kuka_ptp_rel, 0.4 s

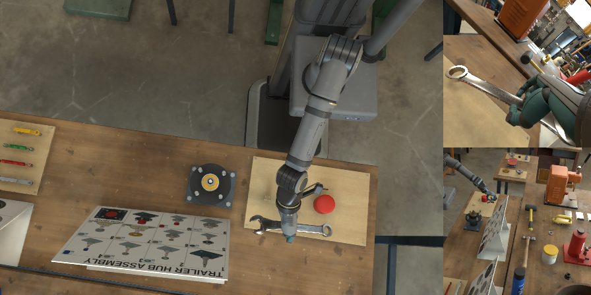R joints 34 23 17 96 22 28 -35, 566 -117 83, 3 10 -99, 100 -1 3, 10, tips 13 24 91, 14 55 92, 5 37 57. Torso joints 503. Base. Camera 606 -317 1172, -23 -1 -97, -8 100 1

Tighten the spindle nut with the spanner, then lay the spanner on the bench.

PTP_REL {A1 -11.65, A2 9.55, A3 -7.01, A4 -11.80, A5 -6.21, A6 -0.79, A7 13.04}
GRIP(0.0)
SET_thumb({thumb_x 0.9, thumb_y 2.8, thumb_z -1.5})
SET_index({index_x 1.1, index_y -2.0, index_z -0.4})
